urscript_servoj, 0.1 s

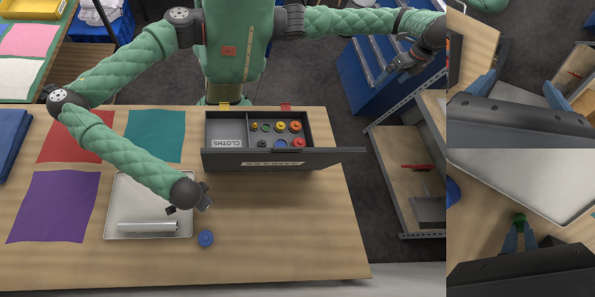R joints 92 49 -89 101 106 -89 -78, 765 -219 43, -16 19 -97, -77 -64 0, 14. L joints -38 88 70 128 109 -116 45, 459 528 234, 0 0 -100, -9 100 0, 100. Torso joints 446. Base. Camera 938 -198 825, -41 9 -91, 13 99 4
servoj([1.6091, 0.8581, -1.5582, 1.7567, 1.8430, -1.5503, -1.3594]) # right
rq_move(221) # right
servoj([-0.6714, 1.5273, 1.2254, 2.2267, 1.8974, -2.0176, 0.7863]) # left
rq_move(23) # left
set_torso([0.446])
set_base([0.000, 0.000, 0.0000])

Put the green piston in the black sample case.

servoj([1.6415, 0.8654, -1.5585, 1.7454, 1.8679, -1.5740, -1.3712]) # right
rq_move(235) # right
servoj([-0.6707, 1.5273, 1.2261, 2.2266, 1.8981, -2.0185, 0.7864]) # left
set_base([0.000, 0.000, 0.0001])
